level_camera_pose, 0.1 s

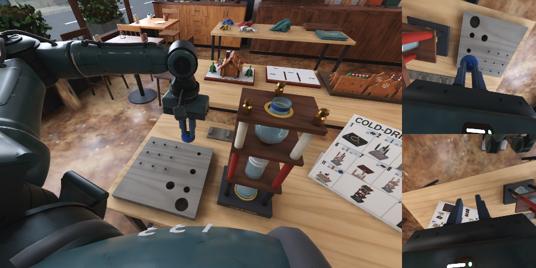R 454 258 22, -1 100 0, -97 -1 26, 30. L -38 336 348, 0 100 0, -96 0 27, 14. Base. Head 27 45. Camera 1360, 0 70 71, 100 0 0
R614565255499600500403499526030 L491584337500600500404500527014 B500500500 E500500

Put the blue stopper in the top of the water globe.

L497573338500600500404500527010
